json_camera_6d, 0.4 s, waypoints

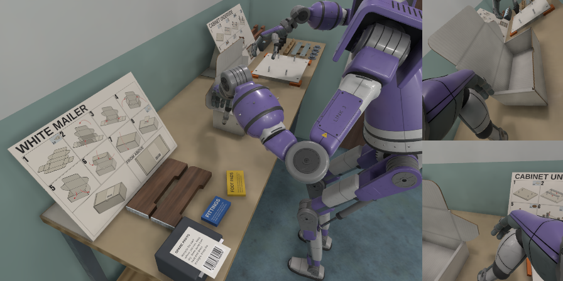R 234 -383 1228, -25 96 12, -90 -28 35, 73, tips 15 3 124, 21 91 125, 4 91 125, -13 91 122. L 40 -99 963, -16 72 68, 12 70 -71, 74, tips 15 -2 124, 21 -91 125, 4 -91 126, -12 -91 121. Base. Camera 1455, -1 -77 -63
{"right": {"position": [0.234, -0.383, 1.228], "rotation": [-0.366, 0.025, -0.930, -0.897, -0.275, 0.346], "gripper": 0.073, "thumb": [0.015, 0.003, 0.124], "index": [0.021, 0.091, 0.125], "middle": [0.004, 0.091, 0.125], "ring": [-0.013, 0.091, 0.122]}, "left": {"position": [0.040, -0.099, 0.963], "rotation": [0.980, 0.028, 0.197, 0.122, 0.698, -0.706], "gripper": 0.074, "thumb": [0.015, -0.002, 0.124], "index": [0.021, -0.091, 0.125], "middle": [0.004, -0.091, 0.126], "ring": [-0.012, -0.091, 0.121]}, "base": [0.000, 0.000, 0.000]}

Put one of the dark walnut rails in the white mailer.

{"right": {"position": [0.234, -0.383, 1.228], "rotation": [-0.366, 0.026, -0.930, -0.897, -0.275, 0.346], "gripper": 0.073, "thumb": [0.015, 0.003, 0.124], "index": [0.021, 0.091, 0.125], "middle": [0.004, 0.091, 0.125], "ring": [-0.013, 0.091, 0.122]}, "left": {"position": [0.026, -0.068, 0.928], "rotation": [0.832, -0.327, 0.449, 0.551, 0.583, -0.597], "gripper": 0.074, "thumb": [0.015, -0.002, 0.124], "index": [0.021, -0.092, 0.125], "middle": [0.004, -0.091, 0.126], "ring": [-0.012, -0.092, 0.121]}, "base": [0.000, 0.000, 0.000]}
